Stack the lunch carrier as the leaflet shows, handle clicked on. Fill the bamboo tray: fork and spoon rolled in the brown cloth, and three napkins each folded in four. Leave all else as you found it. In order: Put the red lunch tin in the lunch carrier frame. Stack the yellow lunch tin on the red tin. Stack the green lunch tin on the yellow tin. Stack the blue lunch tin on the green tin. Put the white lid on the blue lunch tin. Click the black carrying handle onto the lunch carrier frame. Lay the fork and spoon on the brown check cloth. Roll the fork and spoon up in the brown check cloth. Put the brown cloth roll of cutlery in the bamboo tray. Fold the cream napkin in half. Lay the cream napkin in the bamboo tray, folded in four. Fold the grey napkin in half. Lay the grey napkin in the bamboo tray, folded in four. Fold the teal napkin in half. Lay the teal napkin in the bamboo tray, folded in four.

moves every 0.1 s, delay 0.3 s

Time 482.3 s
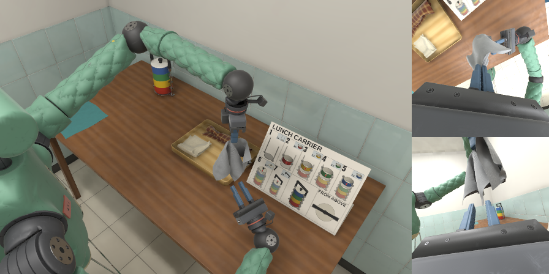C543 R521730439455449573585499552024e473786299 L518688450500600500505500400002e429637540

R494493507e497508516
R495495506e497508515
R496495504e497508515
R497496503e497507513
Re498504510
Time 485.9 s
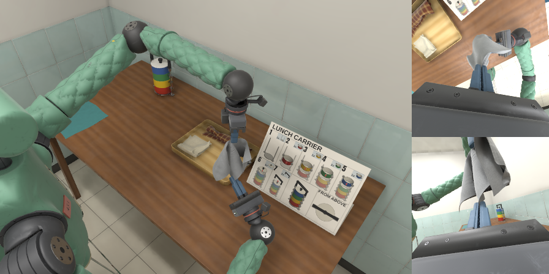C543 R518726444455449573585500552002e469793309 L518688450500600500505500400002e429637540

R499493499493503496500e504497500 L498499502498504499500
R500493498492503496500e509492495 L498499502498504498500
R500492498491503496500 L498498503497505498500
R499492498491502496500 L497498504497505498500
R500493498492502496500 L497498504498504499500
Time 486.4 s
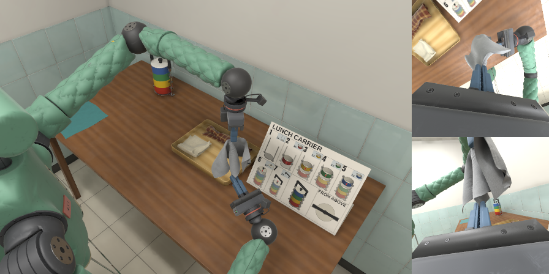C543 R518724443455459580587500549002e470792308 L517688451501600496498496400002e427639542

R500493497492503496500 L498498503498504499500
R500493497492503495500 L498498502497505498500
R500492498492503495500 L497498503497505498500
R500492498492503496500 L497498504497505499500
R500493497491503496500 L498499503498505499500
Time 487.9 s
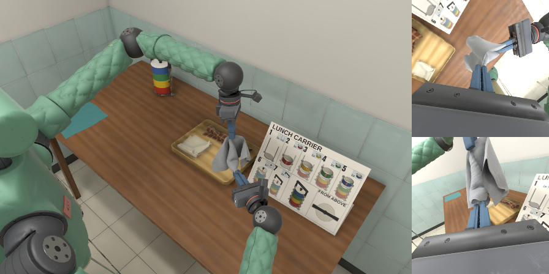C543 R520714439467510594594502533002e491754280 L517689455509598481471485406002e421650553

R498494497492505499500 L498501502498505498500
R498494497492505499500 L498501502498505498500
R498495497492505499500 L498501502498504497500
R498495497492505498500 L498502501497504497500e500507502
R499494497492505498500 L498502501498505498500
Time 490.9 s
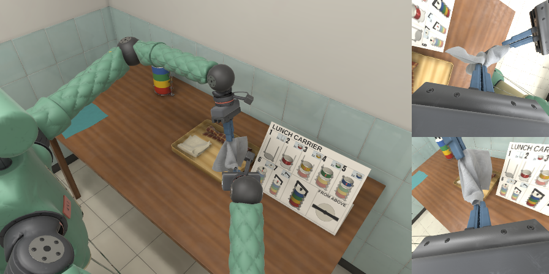C543 R520707432499559581600502499002e502722272 L516694457516592465441480421002e415663561

R498496497492506501500 L498502500498504497500
R498496498492506502500 L498503499498504497500
R498497498493506503500 L498503499498504496500
R498497498493505503500 L498502500498504496500
R498497498493505502500 L498502499499504496500
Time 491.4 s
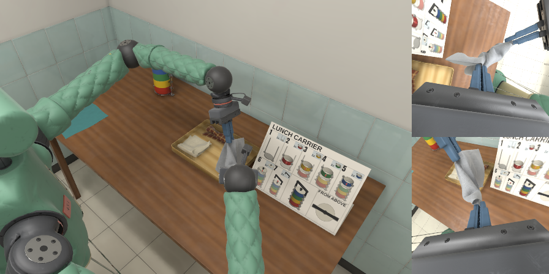C543 R519705429508571570599501488002e506714276 L515696457518590460434481428002e413668564

R498497497493506502500 L498503499499504496500
R498497497493506503500 L498503499498504496500
R497497498492505503500 L498503499498503496500
R497497498492505503500 L497503499498503496500
R498497498493506502500 L497503499498504496500
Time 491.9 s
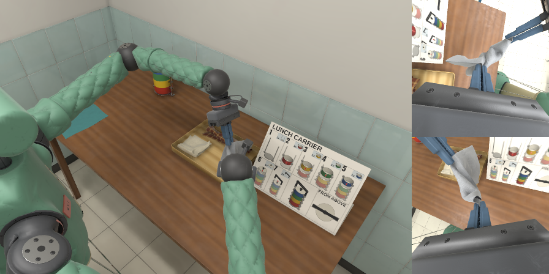C543 R519704428510579561598504478002e509711280 L515698456521587456428484433002e412672565

R498496498493506502500 L498503499499504496500
R497496497493505503500 L498502499499504496500
R497497497493505503500 L498502499498504496500
R497497497493506502500 L498502499498504496500
R498496498493506502500 L498503500498503496500
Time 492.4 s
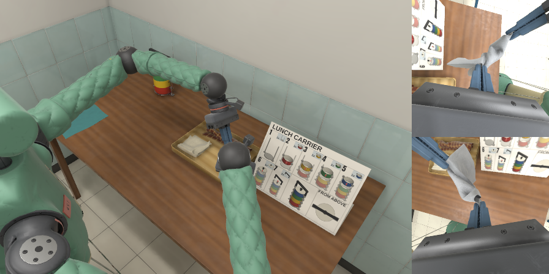C543 R519703426512588547594505466002e514706287 L515701455525584452422488439002e410677567

R498496498493505503500 L498503499498503497500
R497497497492505503500 L497503499499504497500
R497497497492506502500 L497503499499504496500e499508501
R497496497493506502500 L498502499498504496500
R497496498493505503500 L498502499498504496500
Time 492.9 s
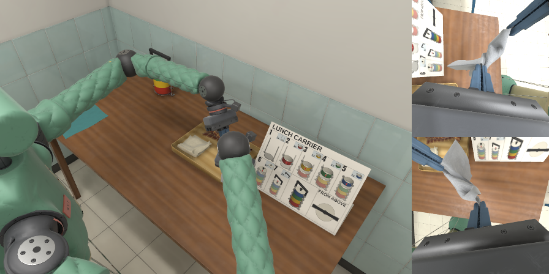C543 R518702425511594533590505456002e517702293 L515703455527581447417491445002e409682568

R497496498493505503500e505486510 L498503499498504496500
R497496497493506502500e503475504 L498502499498503496500
R497495497493506502500e503474504 L497502499499503496500
R497496497494505502500e503481505 L497501499499503497500e502509498
R498497498495504502500e503487506 L498502499499503497500
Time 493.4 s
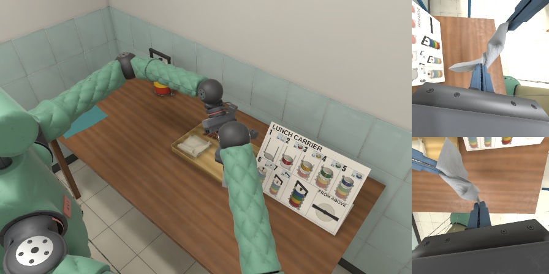C543 R518701423509598519584503446002e519694297 L514706454528577443413496452002e407685569

R498496499496503502500e501488506 L499499500499502498500
Re501491503 L498501500499502499500
R498499499499501500500
hold
hold
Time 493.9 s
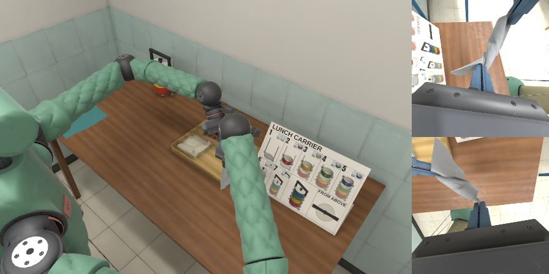C543 R517700422506599509580500440002e519685298 L514707454529575440410499456002e406687570

hold
hold
hold
L499498499
R499498500
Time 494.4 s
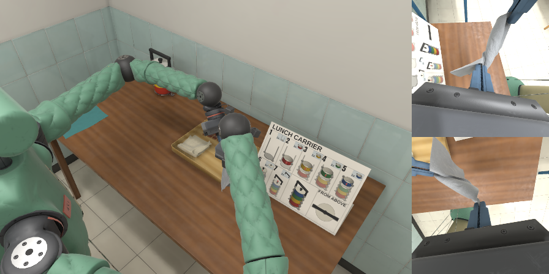C543 R517700422506599508579500439002e519684297 L514707454529574439410500457002e405688570

hold
hold
hold
L498499500500500499522
hold
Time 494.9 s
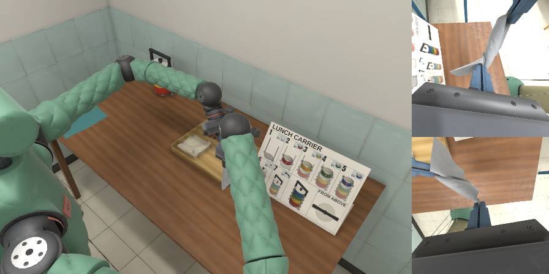C543 R517700421506599508579500439002e519684297 L514707453529574439410500457002e406688570

hold
hold
hold
hold
hold
L498500502499500500500
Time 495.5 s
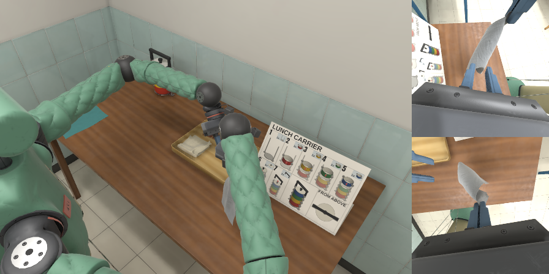C543 R517700421506599508579500439002e519684297 L514707453529574440410500457024e406688570

L497503505497500499503
L495506507495501497500
L494507509494502497506
L493510510492502496500
L493513510491502495500
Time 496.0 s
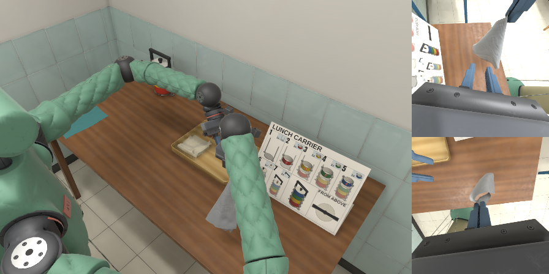C543 R517700421506599508579500439002e519684297 L514708454530573438410500457024e404690571

L494519507491502496500
L494523502492502497500
L495526499493501497500
L495528497492501497500
L495528496492502497500e492533496
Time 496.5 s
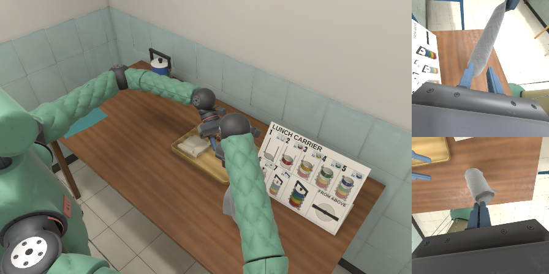C543 R517700422506599508579500439002e519684297 L510717459532559426408500460030e393707575

L495527497493502497500
L495528497493501497500
L495528497493501497500
L495528497493501497500
L495527497493501497500e492532491
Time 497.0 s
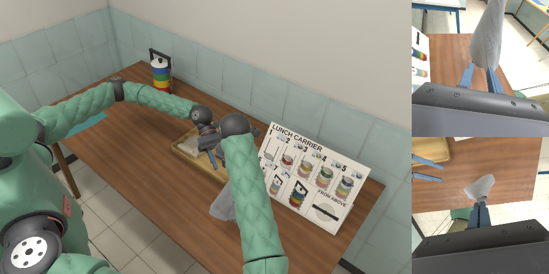C543 R517700422506599508579500439002e519684297 L509731458532548418407500463030e388720574

L496524497494501498500
L496519498495501498500
L496515498496501498500
L497510498497501499500
L499504499
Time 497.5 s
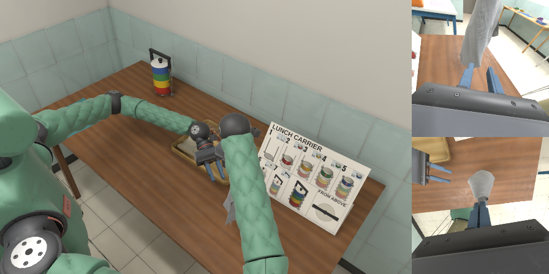C543 R517700422506599508579500439002e519684297 L506748456533535412406500465030e381739570

hold
hold
hold
hold
hold
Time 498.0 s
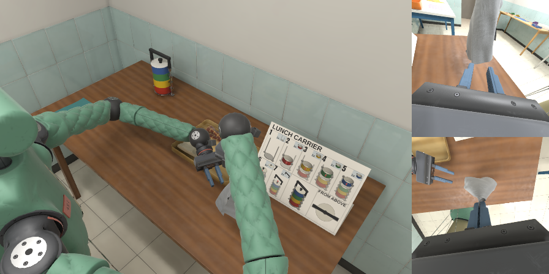C543 R517700422506599508579500439002e519684297 L506752456532531410406500466030e379743569

hold
hold
hold
hold
hold
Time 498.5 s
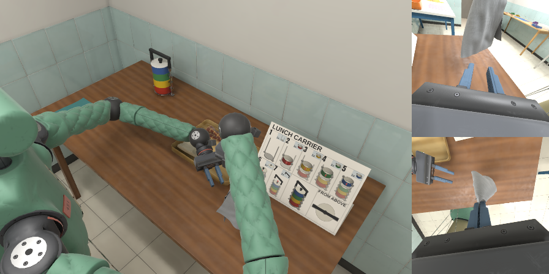C543 R517700422506599508579500439002e519684297 L506752456532531411406500466030e379743569

hold
hold
hold
hold
hold
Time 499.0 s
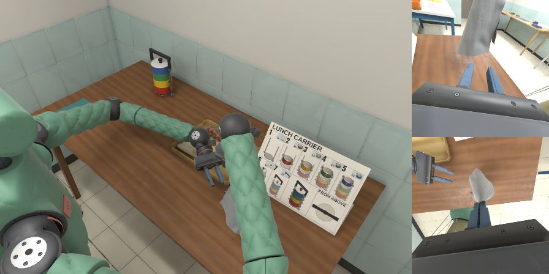C543 R517700422506599508579500439002e519684297 L506752456532531411406500466030e379743569

hold
hold
hold
hold
hold
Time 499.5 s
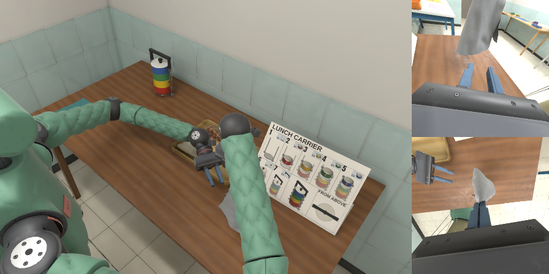C543 R517700422506599508579500439002e519684297 L506752456532531411406500466030e379743569

hold
hold
hold
hold
hold
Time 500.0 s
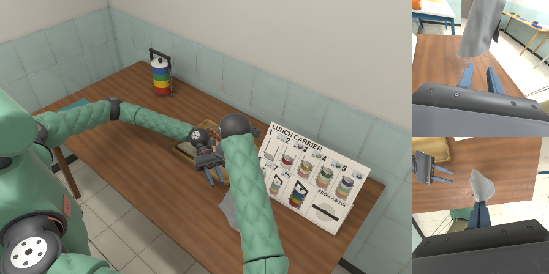C543 R517700422506599508579500439002e519684297 L506752456532531411406500466030e379743569

hold
hold
hold
hold
hold
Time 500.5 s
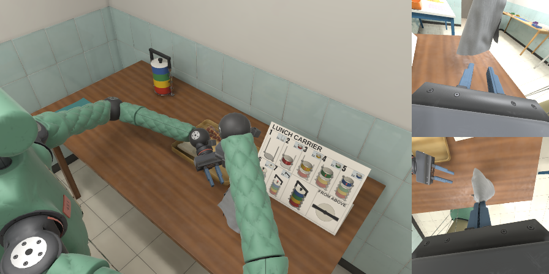C543 R517700422506599508579500439002e519684297 L506752456532531411406500466030e379743569

hold
hold
hold
hold
hold
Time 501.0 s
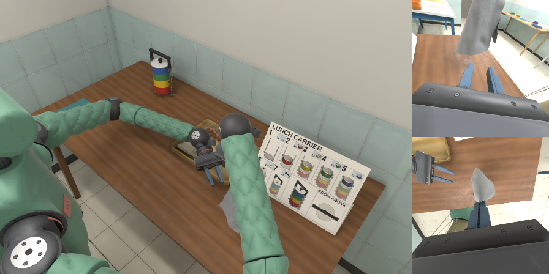C543 R517700422506599508579500439002e519684297 L506752456532531411406500466030e379743569

hold
hold
hold
hold
hold
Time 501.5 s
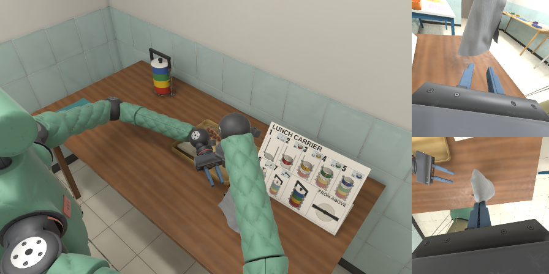C543 R517700422506599508579500439002e519684297 L506752456532531411406500466030e379743569

hold
hold
hold
hold
hold
hold
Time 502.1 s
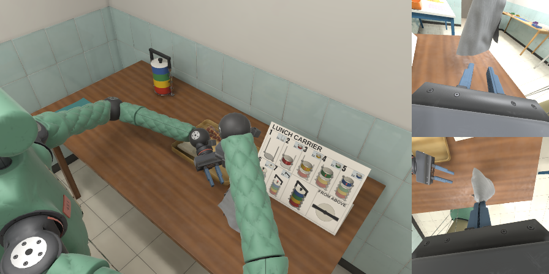C543 R517700422506599508579500439002e519684297 L506752456532531411406500466030e379743569

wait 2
L499498497500499500500
L498497495501497500500
L498497492501496500500
L498496490501495501497
L498495488502494501497e508487503
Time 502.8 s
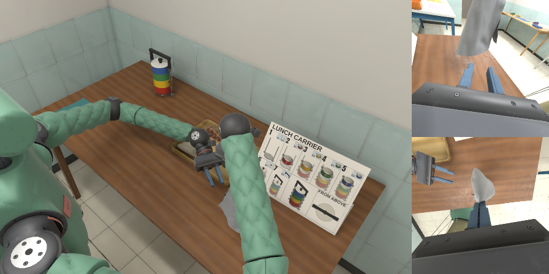C543 R517700422506599508579500439002e519684297 L506752455534531411407500464030e380742569

L498493486502492501500
L497494485502492502500
L497495485503492502500
L498494486503492501500
L498494485502492501500
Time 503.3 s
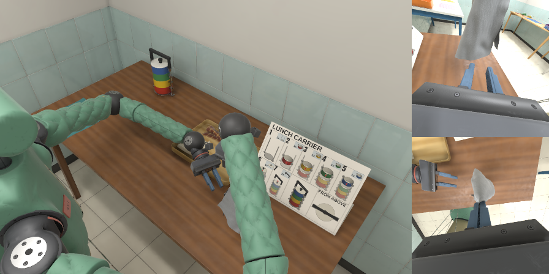C543 R517700422506599508579500439002e519684297 L505750448544535417412499453027e382734572

L497494485502492501497
L497494485502492502500
L497494485502493502500
L497494484502493501500e512512491
L497494484502492501500
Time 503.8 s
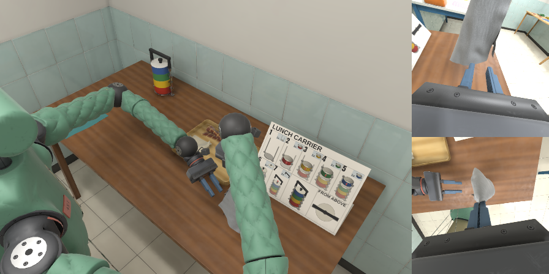C543 R517700422506599508579500439002e519684297 L504747440555540426420499440024e388726572

L497494486502492501500
L497495487502493501500
L497495490502494501500
L498496492501495501500
L499496495501496500500
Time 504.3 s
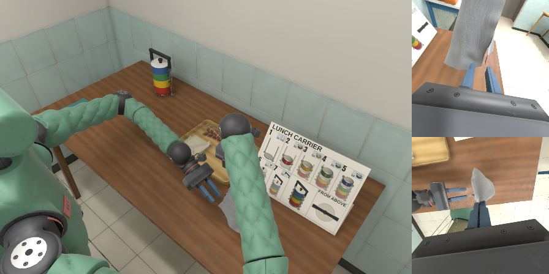C543 R517700421506599508579500439002e519684297 L504745432563544436429500430024e393735567

L498497497
hold
hold
hold
hold
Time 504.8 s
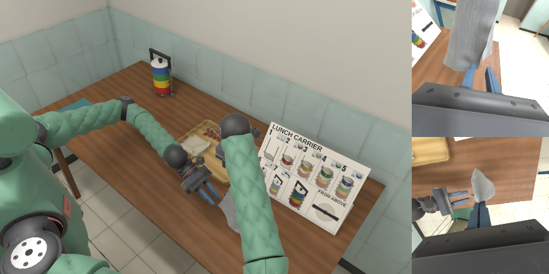C543 R517700421506599508579500439002e519684297 L503744429566545440433500426024e396739564

L500500498
L502502497
L504503495
L506504494
L506504493
L506504493
L504502495
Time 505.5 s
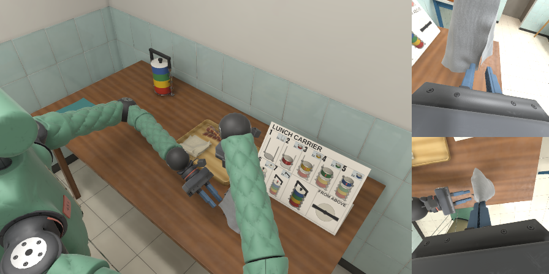C543 R517700421506599508579500439002e519684297 L506746427566545440433500426024e398741562

L503501497
L501500498
hold
hold
L498498500500500500496
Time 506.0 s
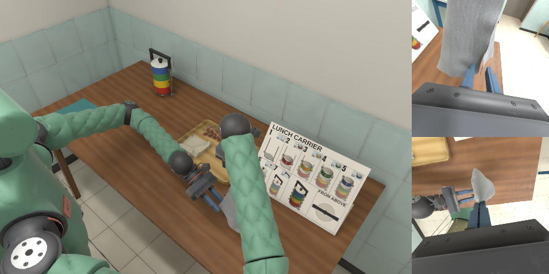C543 R517700421506599508579500439002e519684298 L508748425566545440433500426024e401742559

hold
L499499500
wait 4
L498498501500500500496
hold
L499499500500500500496
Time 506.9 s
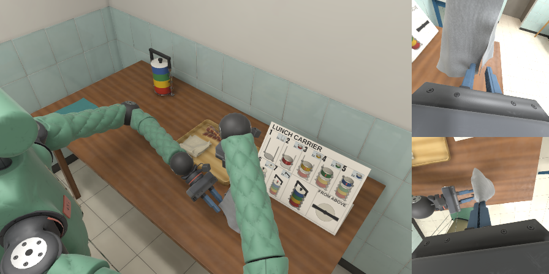C543 R517700421506599508579500439002e519684298 L508748425566545440433500426020e401743559

hold
L499499500500500500497
hold
L498498500500500500497
hold
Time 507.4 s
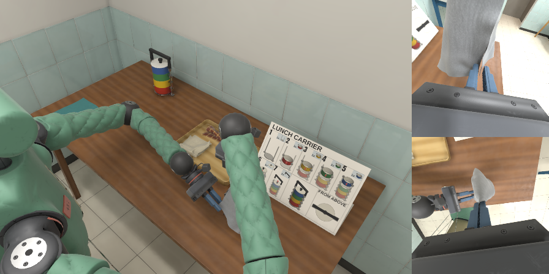C543 R517700421506599508579500439002e519684298 L508748425566545440433500426008e401742559

L499498500500500500497
hold
hold
L498499501500500500506
hold
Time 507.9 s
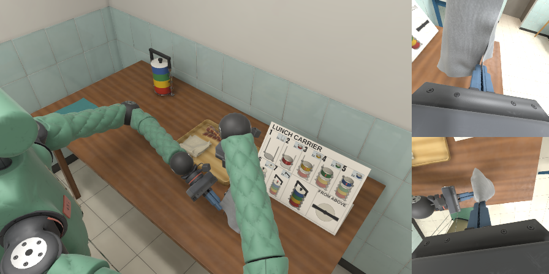C543 R517700421506599508579500439002e519684298 L508748425566546440433500426002e401742559

hold
hold
hold
hold
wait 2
R498499501500501500500 L497498502
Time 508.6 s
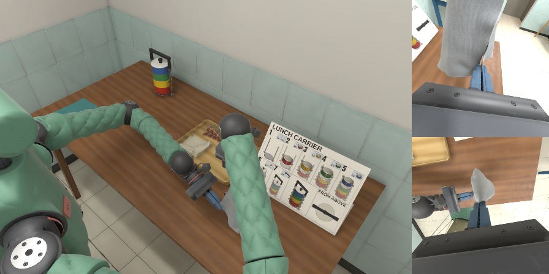C543 R517700421506599508579500439002e519684298 L508748425566546440433500426002e401742559

R498499501500503500500 L494497504501499501500
R499499502499505500500 L492495507502498503500
R499499502499506501500 L490494508503498504500
R499499503500507501500 L487494511504497505500
R499499503500509501500e501492504 L486494512505497505500
R498499503499510501500e500482502 L486493512505497506500
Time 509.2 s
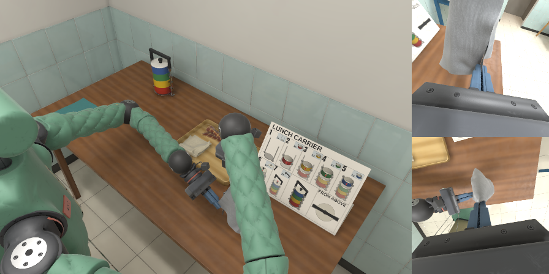C543 R517700422506599508577500436002e519684298 L507747426566548442434500425002e400741560

R498499503499509500500 L486493510505497506500
R499500503500509501500 L487495509504496505500
R499500503500509501500 L489494508503494505500e502489503
R499500502499509501500 L491496505502493505500
R499500502499509501500 L492495503502493504500
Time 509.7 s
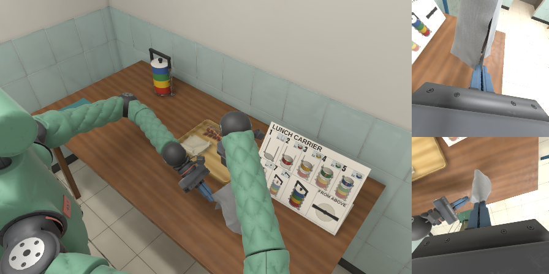C543 R517701423506600506564501423002e519678299 L499744433563560451439500421002e399732565

R498500503500509501500 L491495502502493504500
R498499503500509501500 L491496502502493504500
R499499503499509501500 L492496502502494504500
R499499503499510501500 L492496501502493504500
R499500503500510500500 L492496501502493504500
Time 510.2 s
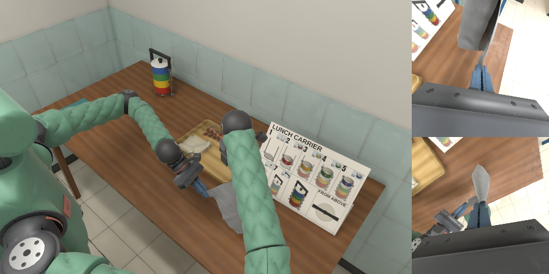C543 R517702424504600504550501413002e520678301 L495742435564567462450498414002e402730564

R499500503500509500500 L492496502501493504500
R498499503499509501500e502497508 L491495502501493504500
R498499503499509501500 L491495502502493504500
R499499503500509501500 L491495501502493504500
R499500503500509501500 L492496501502493505500
